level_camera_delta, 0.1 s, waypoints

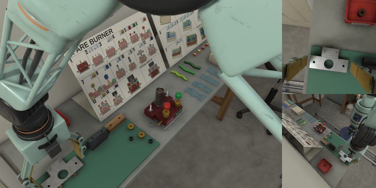R -254 708 338, 0 100 0, 67 0 74, 143. Camera 753, 0 73 69, 100 0 0

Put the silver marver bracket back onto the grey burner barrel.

R500511501500499501500
